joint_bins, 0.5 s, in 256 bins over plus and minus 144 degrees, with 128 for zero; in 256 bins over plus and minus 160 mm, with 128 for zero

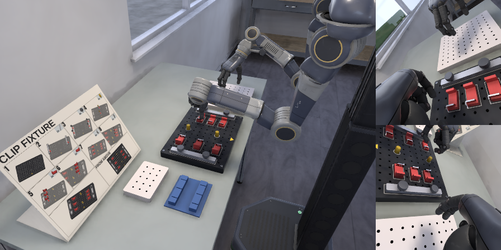R joints 16 6 3 106 35 -97 -62, 408 -204 98, 0 0 -100, 62 79 0, 80, tips 15 -1 124, 24 94 125, 6 94 125, -10 40 66, -21 39 59. L joints -26 18 30 88 37 -88 -71, 467 54 85, 6 -17 -98, -33 93 -18, 23, tips 17 -20 107, 16 -74 108, 6 -43 74, -10 -41 66, -21 -39 60. Torso joints 724. Base. Camera 196 962 709, 28 -76 -59, -94 -35 1

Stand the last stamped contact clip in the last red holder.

128 128 128 128 128 128 128 211 128 128 128 128 128 128 128 128 128 128 128 128 128 128 128 127 121 129 143 121 127 145 63 128 128 128 128 128 128 128 128 128 128 128 128 128 128 128 128 128 128 128
